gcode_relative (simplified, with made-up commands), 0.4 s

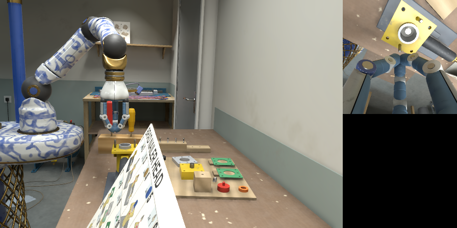R 391 -319 191, 1 0 -100, 3 -100 1, 0, tips 0 -7 147, 6 4 147, -6 4 147. Base. Camera 443 -1198 400, 14 97 -18, 99 -14 3

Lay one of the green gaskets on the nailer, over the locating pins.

G91 G1 X-0.2 Y0.0 Z1.3
M100 (thumb) 0.0 -2.2 1.1
M100 (index) 3.4 1.1 1.3
M100 (middle) -1.5 1.1 1.4
M100 (base) 0.0 -0.3 0.0
